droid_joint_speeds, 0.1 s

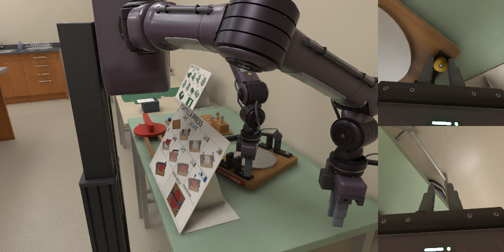R joints 93 65 -119 87 -64 3 -48, 464 -422 969, -1 0 -100, -34 -94 0, 22. L joints 84 -7 -127 78 -53 1 -30, 400 -58 883, -1 0 -100, -47 -88 0, 26. Torso joints 879. Base. Camera 64 -868 1396, 14 92 -37, 99 -16 -2

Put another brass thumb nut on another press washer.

[0.02, 0.01, 0.00, 0.01, -0.02, 0.00, 0.00, 0.80, 0.02, 0.01, 0.00, 0.02, 0.02, 0.05, -2.14, 1.00, -0.008, 0.000, 0.000, 0.00]
